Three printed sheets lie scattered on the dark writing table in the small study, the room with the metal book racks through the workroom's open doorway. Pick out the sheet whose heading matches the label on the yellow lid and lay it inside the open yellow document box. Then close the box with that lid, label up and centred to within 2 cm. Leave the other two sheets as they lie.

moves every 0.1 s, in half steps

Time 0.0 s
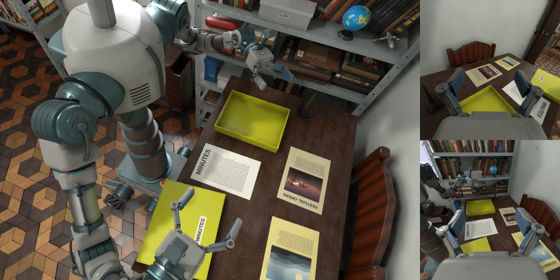C559 R508618284555506583584496445096e435675266 L560641387546508412412490453096e490681484

R499498502 L499498502
B497499501
B490495503
R495496502 B481490507
B472484510
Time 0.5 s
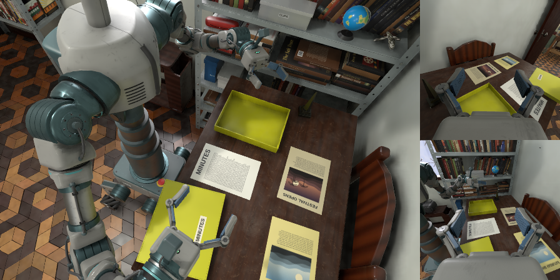C559 R504618285554507584584496447096e431676266 L554642389547508412413489452096e484681485

B463480513
B455476516
L493494496 B449473518
B445470519
B442469521
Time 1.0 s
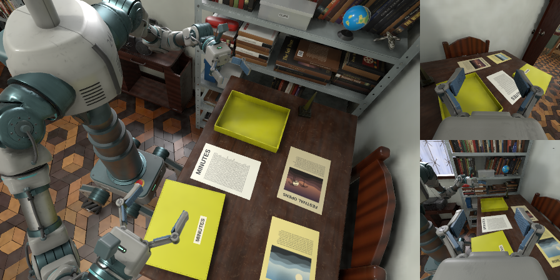C559 R480618286548506587588496452096e410676263 L523641393553508415416489447096e450681484

B441468521
B441469521
B443470520
B447471519
B453474517
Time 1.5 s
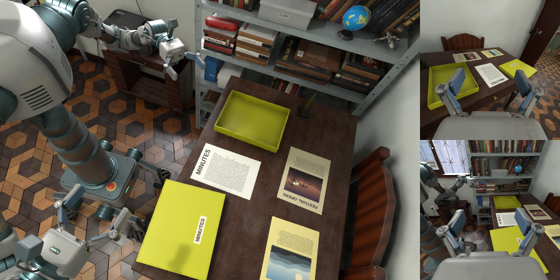C559 R452618286541506591591496459096e385675258 L488641396559508420420490440096e408681482

B459478515
B466482512
B475487509
B485492505
hold
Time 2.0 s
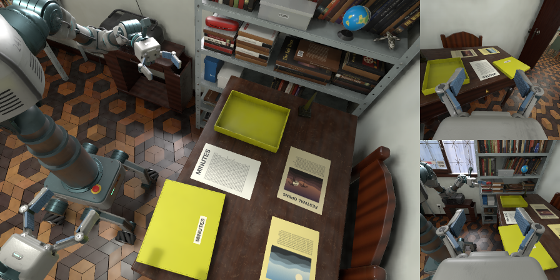C559 R440618285538506592592496462096e372675254 L471641396562508422422490438096e385681479

hold
hold
hold
hold
hold
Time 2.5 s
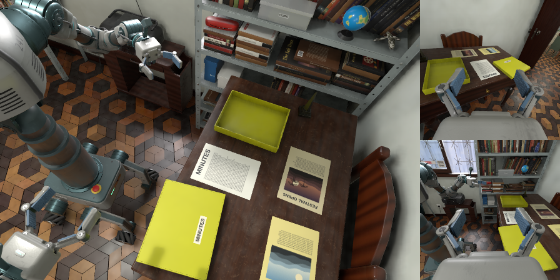C559 R440618285538506592592496462096e372675254 L472641396562508422422490438096e385681479

hold
hold
hold
R507504508497502501497 L498504495504502493500
R521514516496504502490 L498512487510504487493
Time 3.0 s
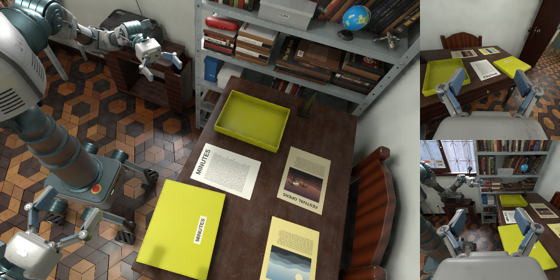C559 R442619286539508592592496461090e372676254 L472642395561507421421494438096e385681479

R536524525494506506500 L497520477515504481500
R548532532492508507492 L498526471521506475490
R555536536491510508500 L498528467523508472500
R561540539489512507491 L498528467523508472496
R562542540489512507500 L495530468523508472500
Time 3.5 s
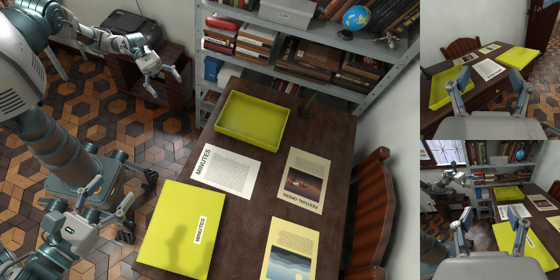C559 R456629295545518587589499454070e375676257 L472650387558509419420524445080e387681479

R562542540489512507492 L495530468523510472495
R562542540491512508500e530504519 L496530466525510473500
R561542539489512507492e533504523 L498530467525508473496
R562542540488512509500 L496530466524508470500
R562540540488512509491 L496528466524508470495
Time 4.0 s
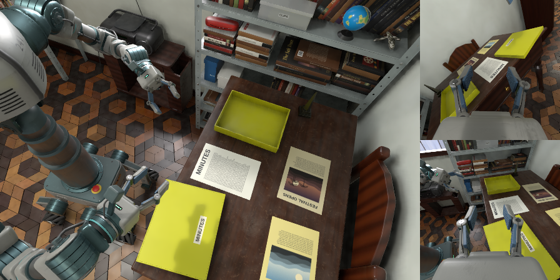C559 R474641306551530580584501446052e383677262 L472659377554513417427556461068e392680478

R561542539489512507500 L496530466523508472500
R561542539489512507492 L496530466523510472495
R562542540491512508500 L496530466523510472500
R562542540491512508492 L495530468525508473496
R561540539488512509500e543496538 L496530466525508473500
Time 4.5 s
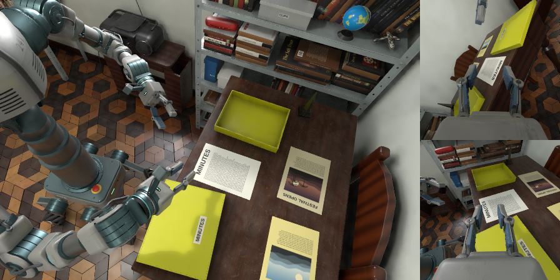C559 R491654317555542572579502438030e393676268 L471668368552517416443580482055e398681475

R562540537488512509491e545494539 L496528466524508470495
R562542540489512507500 L498530467524508470500
R562542540489514507492 L499532469523508472496
R561540539489512507500 L500532472523510472500
R559540538489512507494 L501536473522508473500
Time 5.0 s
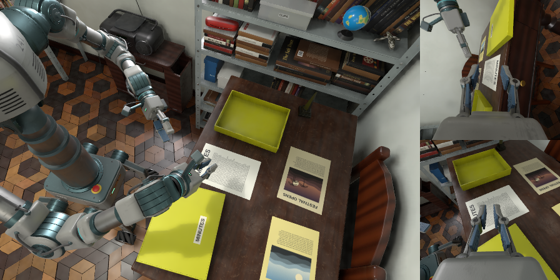C559 R508665328558553561572501431012e405673278 L472678359550522416467594505046e403683471

R555536536489512507500 L510556474514504483500e504514472
R551532531492510507500 L515574474507502492500e497520469
R537524523493508505500 L514568483e503512479
R523516516 L512548491
R512504507497504501500 L506522497
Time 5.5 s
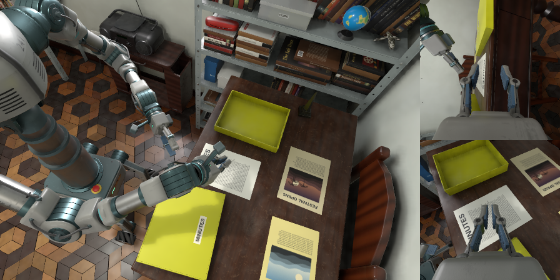C559 R519673335559560554567500426007e413669287 L476694354550523417473596510046e403686465

R501498503500502500503
R497496498500502500503
R498498496500500500503
R498498499500500500497 L498498499
hold
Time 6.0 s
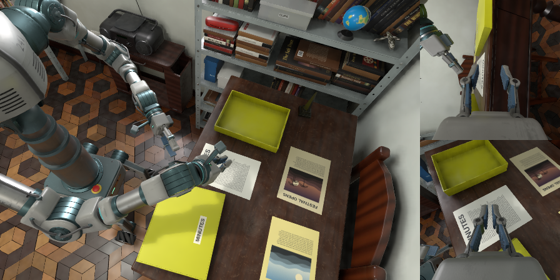C559 R519673335559560553567500426004e413669287 L476694354550523417473596510046e403686465

hold
hold
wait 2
R497494498 L497494498
R495492497
L497494498
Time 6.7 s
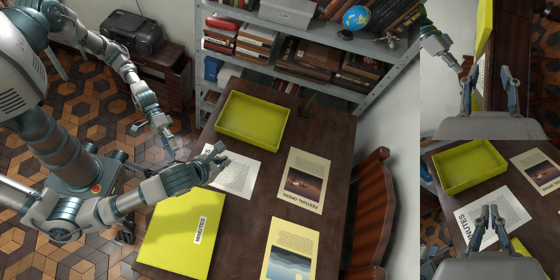C559 R519673335559560553567500425004e413669287 L476694354550523417473596510046e403686465

hold
hold
hold
R499516502 L506498497
R502538505 L516500495
R502554505 L526502491502498501500
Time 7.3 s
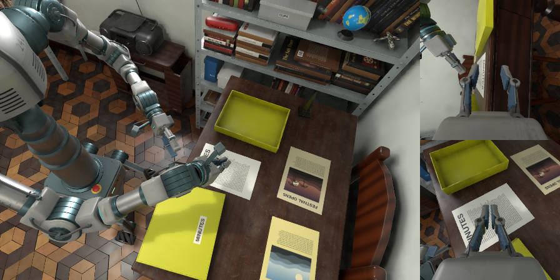C559 R519677335559561553567500426004e412670288 L478694354550523417473596510046e405686465

R502554505 L528504491
R498548503 L526502491
R497534501e492512514 L517500494
R497516498 L508498498
hold
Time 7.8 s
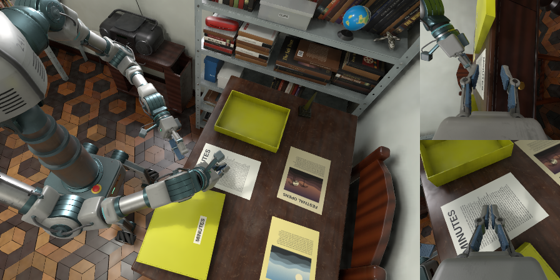C559 R520689336559560553567500426004e410673290 L484695352551524417472595510046e410685462

hold
hold
R498498499
R498500499
R497504501
R497506501
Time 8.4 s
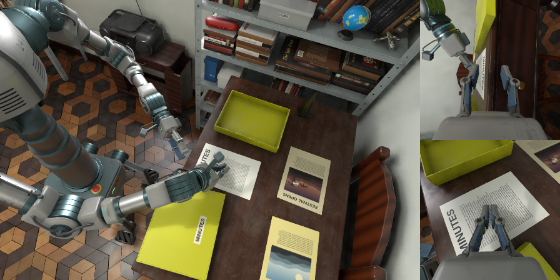C559 R520689336559560553567500426004e410674290 L484695352551524417472596510046e410685462

R498506499
R498504499
R497506498
R498506499500500500500
R496506500
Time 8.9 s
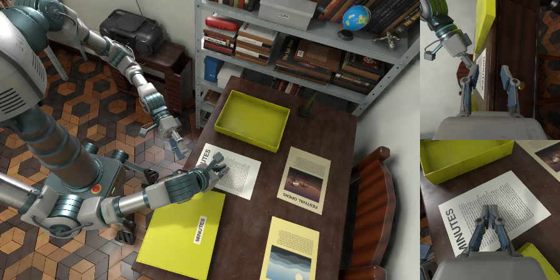C559 R520690336560560553567500426004e409674291 L484695352551524417472596510046e410685462

R484506505
R471504511
R458504518
R450504520
R447504521
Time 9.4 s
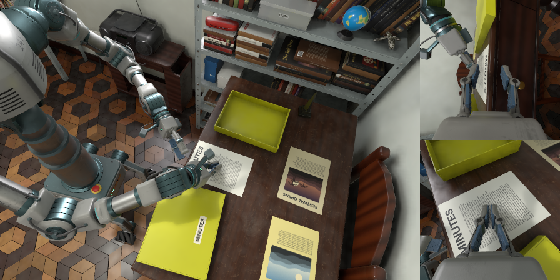C559 R512690339560559553566499425004e404679289 L484695352551524417472596510046e410685462

R447504521
R455506518
R467506514
R480506507
hold
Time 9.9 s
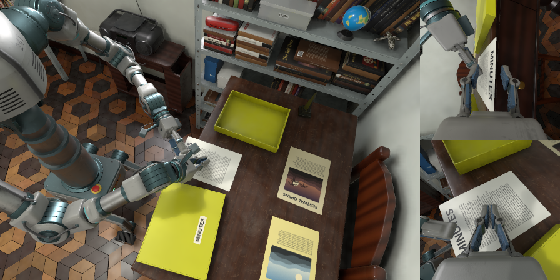C559 R503690343560559553566499425004e398683288 L484695352551524417472596510046e410685462

hold
hold
R495484502 L498496499500500500460
R496458500 L498494499500500500460
R499424493 L498492499500500500460
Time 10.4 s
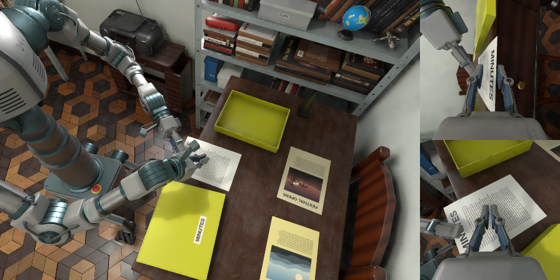C559 R502685343560560553567500425004e399682288 L484695352551524417472595510019e410685462

R499408481500500500518 L499490497500500500472
R501420450e524470474 L507478495
R506446416500500500535e510474462 L519462490501500503500
R508472397e500476452 L532440484503500506500
R508484389500500500527e492478449 L542420478505500507500
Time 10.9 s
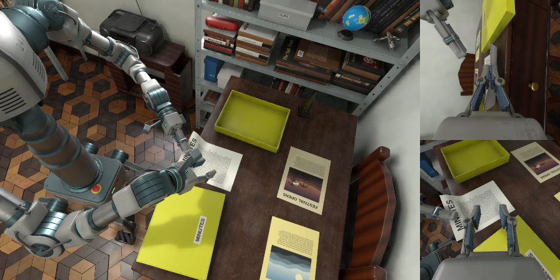C559 R504670324560560553566500425041e402675279 L490685350550526418469594511002e415683460

R506488388e491478451 L548408477504500509500
R504490387500500500526e493476455 L549406475504500509500
R506490388e496474459 L551406476504500509500
R507490391500500500525e498472462 L550406478504500509500
R506490393e501470466 L550404478504500509500
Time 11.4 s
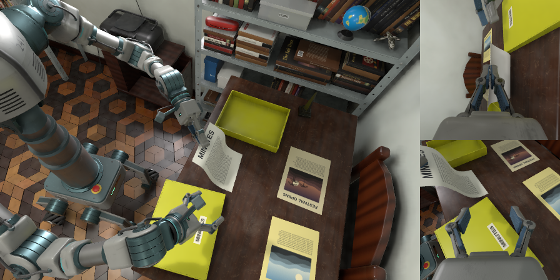C559 R507668294559560554567500426087e400669266 L504661344548533419461591514002e435673450

R505490402500500500516e504470472 L550406480504500509500
R502492423 L555408485503500511500
R502494448 L560414495504500509500
R500494475 L567426520503500506500
L573444546
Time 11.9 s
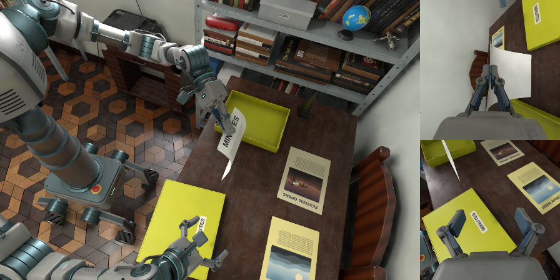C559 R508667279559560554567501426096e400663261 L521639343545540420454587517002e451656441

L574466567499500502500
R498496503498500499500 L572484580e510474510
L572492584500502500500e508478509
L570494583e510474506
L570494583
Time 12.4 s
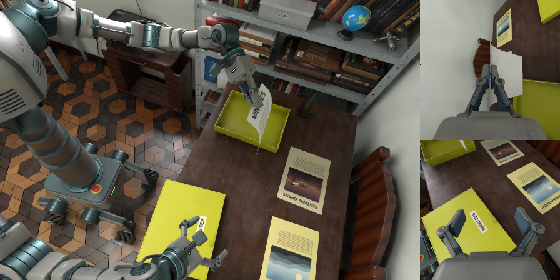C559 R508667279559560553567500426096e400663261 L539636362543540419453587518002e454648445

L570494583500500500500
L567492580
L562494574501500498500
L548494557
L533496539502500501500
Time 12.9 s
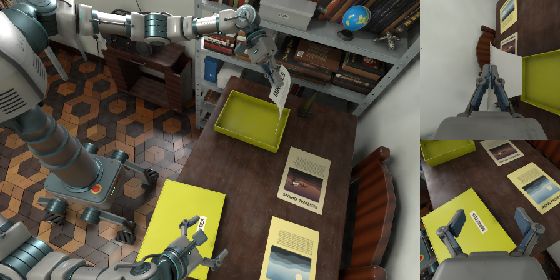C559 R508667279560560553567500426096e400663261 L556635382542539418454587518002e458637443

L514496520
hold
hold
hold
hold
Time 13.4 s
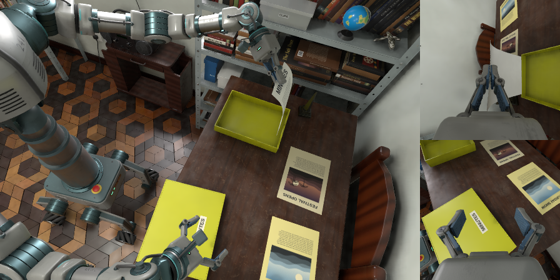C559 R508667279559560553567500426096e400663261 L558635385542540418453587518002e459635442

hold
L495498502
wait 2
L496496500
hold
L496504500
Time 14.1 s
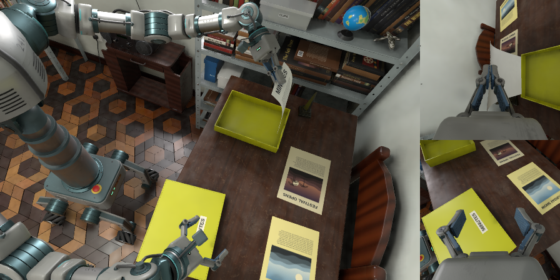C559 R508667279559560553567500426096e400663261 L558635385542540418453587518002e459635442

L495524502
L494544503
L493558505
L486564508
L469562514502500504500
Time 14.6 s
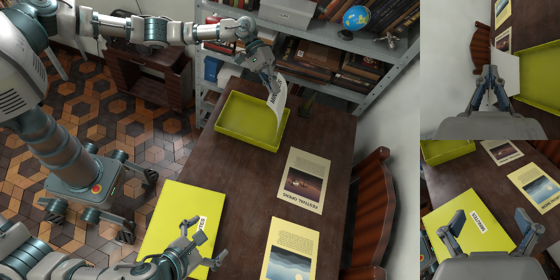C559 R508667279559560553567500426096e400663261 L557648386542540418453586519002e456642444

L451558521504500509500
L441554524503500511500
L438552525503502511500e466546536
L441552524504502514500
L443556523506500515500
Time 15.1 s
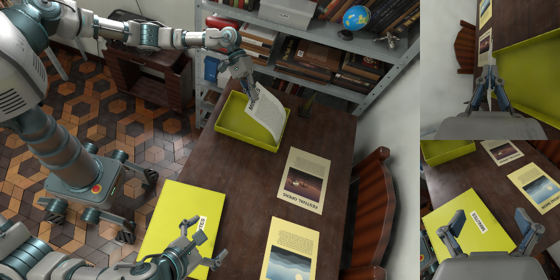C559 R508667279559560553567500426096e400663261 L543663391538547420446581521002e446655456

L447560521506500515500
L452562519506502515500
L462560515506502515500
L472554509505500512500
L483544506504500509500
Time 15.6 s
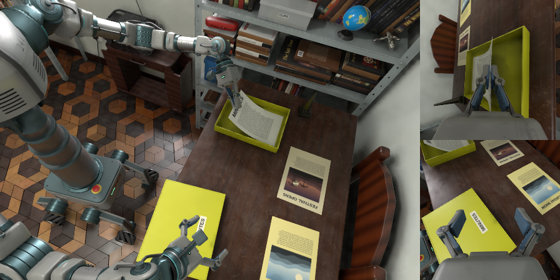C559 R508667279559560553567500426096e400663261 L532680396532555423436573525002e439661463

L489532503502500505513
L495516502501500503500
L497504501
hold
L496494500
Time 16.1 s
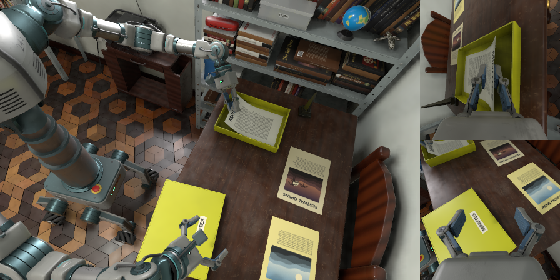C559 R508667279559560553567500426096e400663261 L531685396531556423434571526015e438662463

L489486503
L480476507
L471460511
L467444514
L467428514
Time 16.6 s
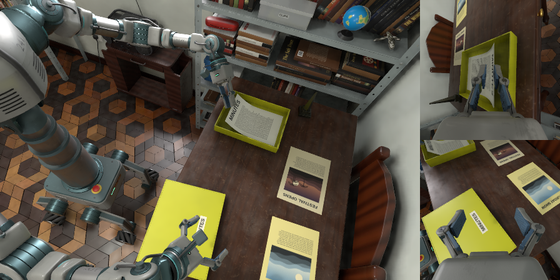C559 R508667279559560553567500426096e400663261 L526677398531556423434571526015e435660469

L471432511
L483460506500502500500
hold
hold
hold
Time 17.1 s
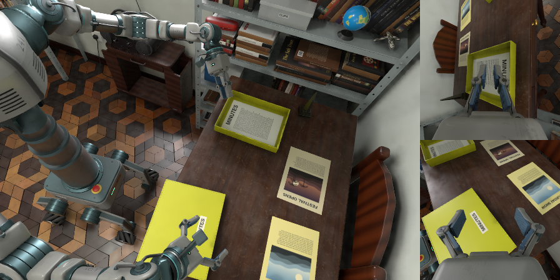C559 R508667279559560553567500426096e400663261 L522669400530556423434571526015e434657473

hold
hold
L498494499
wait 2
L498496499
hold
L498496499500500500503
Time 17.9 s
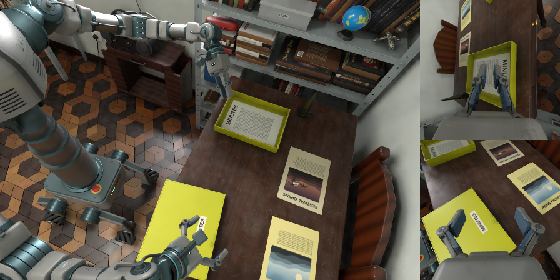C559 R508667279559560553567500426096e400663261 L522669400530556423435571526015e434657473

R495496502498496499500 L488496493501496503503
R491496504497488498500 L475496483500490504504
R484498507492480498500 L460496473500484509500e484512507
R480498511489472499500 L447498463499478513509
R477498512488468498500 L438498456500474516500
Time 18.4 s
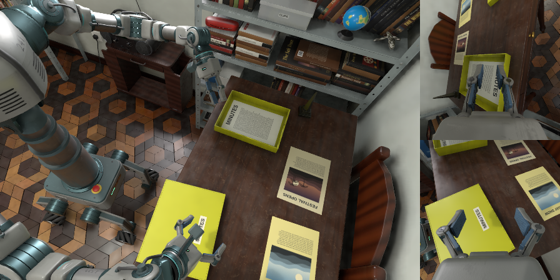C559 R505667281551563559578494438096e401661260 L513669393536559428426565516027e431659475

R476498514488466498500 L433496453500472516505
R476498514488466498500 L431496452500472516500
R476500514488466498500 L433498453499472518504
R476498514488464498500 L433500453499472518500
R476500514488464498500 L433498453499472518505
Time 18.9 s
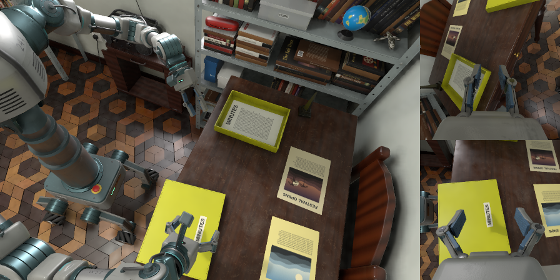C559 R499668285533569564594486468096e404657259 L495669380545565439416553495039e429662475

R476496514488466498500 L431498452499472518500
R476498514485466498500 L431498452501472519505
R477498512486466497500 L433496453501472519500
R477500512488466498500e521486512 L434496451500472516505e517536425
R476498514488466498500 L434498451500472516500
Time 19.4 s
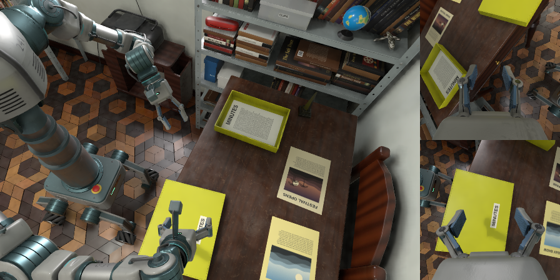C559 R494668288516576563598481497096e408652260 L479669368549571450413541473053e432671460

R476498514488466498500 L433498453501472519505
R477498512488466498500e515470497 L430498453501472519500e526512418
R476498514487466499500e514466492 L430498453500472516505e533492425
R477496512486466497500e511466493 L433498453500472516500e540480426
R476498514486466497500e512470495 L433498453501472519505e538476420
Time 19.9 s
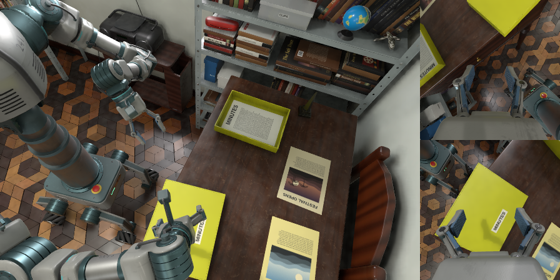C559 R487669291498584554592481534096e411646258 L460669354549579464419526448066e439673439

R476498514488466498500e513470498 L432498454501472519500e534474416
R477498512488466498500e513470498 L430498453501472519505e543452423
R479496513488466498500e512470500 L430498453501472519500e560418431
R478496515488466498500e512470500 L432498454501472519505e560402431
R478498515488466498500e512472500 L432498457501472519500e542412425
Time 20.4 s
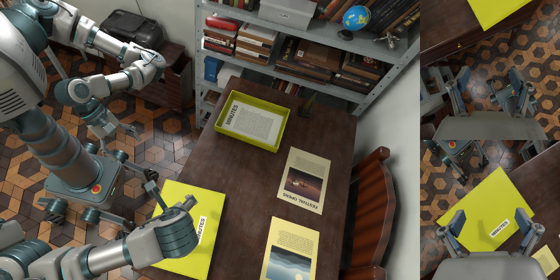C559 R481669294484590541576484563096e412639257 L442669340544587477433515427079e452656418

R476498514486466497500e511472501 L431498456499472518505e523428419
R476496514486466497500e511472501 L431498456499472518500e507442419
R479496513488466498500e511470501 L431498456500472521505e495456419
R479498513488466498500e512470502 L429498455500472521500e487468421
R478498515488466498500e510472503 L430496453498472520504e481474425
